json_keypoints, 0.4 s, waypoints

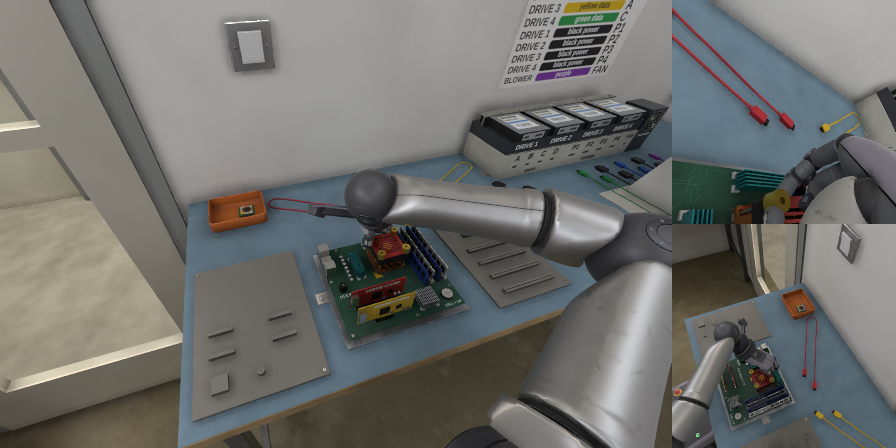R 450 -315 57, 0 0 -100, 61 -79 0, 3, tips 14 27 90, 15 49 91, 5 36 56, -8 34 50. Base. Head -30 42. Camera 122 -44 475, 64 -37 -67, -50 -87 0
{"arm": {"points": [450.4, -315.6, 176.9, 442.8, -306.1, 57.0, 456.9, -324.5, 56.9], "thumb": [14.5, 26.9, 90.0], "index": [15.2, 48.8, 91.2], "middle": [5.2, 36.4, 56.1], "ring": [-8.1, 33.7, 50.4]}, "base": [0.0, 0.0, 0.000], "head": [-0.525, 0.732]}

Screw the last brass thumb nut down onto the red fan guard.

{"arm": {"points": [449.9, -312.2, 176.9, 452.7, -303.2, 56.9, 445.6, -321.9, 57.0], "thumb": [16.2, 39.8, 83.5], "index": [18.3, 36.0, 83.7], "middle": [5.1, 36.4, 55.0], "ring": [-8.1, 34.2, 48.7]}, "base": [0.6, 0.5, -0.001], "head": [-0.527, 0.732]}
